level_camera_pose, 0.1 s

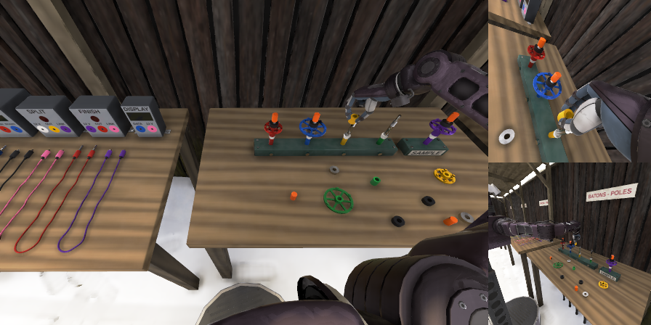R 321 373 461, 0 100 0, -59 0 81, 13, tips 13 26 104, 20 49 105, 5 53 105, -9 36 47, -18 35 43. Base. Camera 557, 0 79 62, 100 0 0
R580593365500600500441500581013t500500500i500500500m500500500r500500500l500500500 B500500500

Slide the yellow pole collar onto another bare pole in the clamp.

R586590370500600500442500581000t501515495i498492497m500493497l501499501
